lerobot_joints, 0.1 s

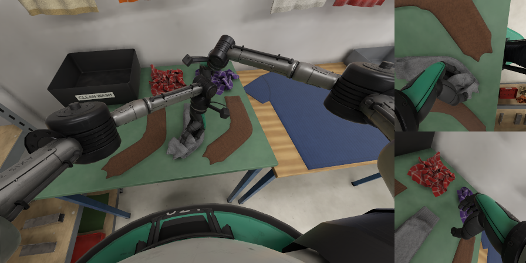R joints 72 34 -81 79 47 -58 49, 616 -129 987, 0 -1 -100, 100 8 0, 55, tips 15 12 124, 21 82 125, 4 82 125, -13 82 121, -27 84 110. L joints 66 -5 -88 53 68 -96 2, 397 -18 903, -45 69 -57, -31 48 82, 36, tips 15 -21 124, 21 -72 125, 4 -72 125, -13 -73 121, -27 -74 110. Torso joints 377. Base. Head -9 54. Camera 80 -11 1424, 56 -9 -82, -15 -99 0
{"right_j1.pos": 71.6, "right_j2.pos": 34.0, "right_j3.pos": -81.2, "right_j4.pos": 79.3, "right_j5.pos": 46.8, "right_j6.pos": -58.2, "right_j7.pos": 49.3, "right_grip.pos": 58, "right_thumb_x.pos": 14.8, "right_thumb_y.pos": 11.7, "right_thumb_z.pos": 124.3, "right_index_x.pos": 20.9, "right_index_y.pos": 81.8, "right_index_z.pos": 125.0, "right_middle_x.pos": 4.1, "right_middle_y.pos": 82.4, "right_middle_z.pos": 124.8, "right_ring_x.pos": -12.8, "right_ring_y.pos": 82.0, "right_ring_z.pos": 121.4, "right_little_x.pos": -27.4, "right_little_y.pos": 84.3, "right_little_z.pos": 109.6, "left_j1.pos": 65.8, "left_j2.pos": -4.9, "left_j3.pos": -87.9, "left_j4.pos": 52.5, "left_j5.pos": 67.7, "left_j6.pos": -96.1, "left_j7.pos": 2.4, "left_grip.pos": 37, "left_thumb_x.pos": 15.2, "left_thumb_y.pos": -21.3, "left_thumb_z.pos": 124.5, "left_index_x.pos": 21.0, "left_index_y.pos": -71.9, "left_index_z.pos": 125.2, "left_middle_x.pos": 3.9, "left_middle_y.pos": -72.1, "left_middle_z.pos": 124.9, "left_ring_x.pos": -12.6, "left_ring_y.pos": -72.5, "left_ring_z.pos": 121.3, "left_little_x.pos": -27.1, "left_little_y.pos": -74.2, "left_little_z.pos": 109.5, "t1.pos": 377.4, "forward.pos": 0.0, "left.pos": 0.0, "turn_left.pos": 0.0, "pan.pos": -8.6, "tilt.pos": 54.4}

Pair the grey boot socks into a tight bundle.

{"right_j1.pos": 71.6, "right_j2.pos": 34.0, "right_j3.pos": -81.2, "right_j4.pos": 79.3, "right_j5.pos": 46.8, "right_j6.pos": -58.2, "right_j7.pos": 49.3, "right_grip.pos": 58, "right_thumb_x.pos": 14.8, "right_thumb_y.pos": 11.3, "right_thumb_z.pos": 124.4, "right_index_x.pos": 21.1, "right_index_y.pos": 82.2, "right_index_z.pos": 125.2, "right_middle_x.pos": 4.0, "right_middle_y.pos": 82.2, "right_middle_z.pos": 125.3, "right_ring_x.pos": -12.8, "right_ring_y.pos": 82.0, "right_ring_z.pos": 121.3, "right_little_x.pos": -27.3, "right_little_y.pos": 84.3, "right_little_z.pos": 109.6, "left_j1.pos": 66.2, "left_j2.pos": -5.3, "left_j3.pos": -87.2, "left_j4.pos": 51.8, "left_j5.pos": 67.9, "left_j6.pos": -95.6, "left_j7.pos": 1.8, "left_grip.pos": 37, "left_thumb_x.pos": 15.0, "left_thumb_y.pos": -21.5, "left_thumb_z.pos": 124.5, "left_index_x.pos": 21.0, "left_index_y.pos": -72.4, "left_index_z.pos": 125.9, "left_middle_x.pos": 3.9, "left_middle_y.pos": -72.5, "left_middle_z.pos": 124.9, "left_ring_x.pos": -12.4, "left_ring_y.pos": -71.9, "left_ring_z.pos": 121.3, "left_little_x.pos": -27.0, "left_little_y.pos": -74.3, "left_little_z.pos": 109.5, "t1.pos": 377.4, "forward.pos": -0.1, "left.pos": -0.1, "turn_left.pos": 0.0, "pan.pos": -8.6, "tilt.pos": 54.4}
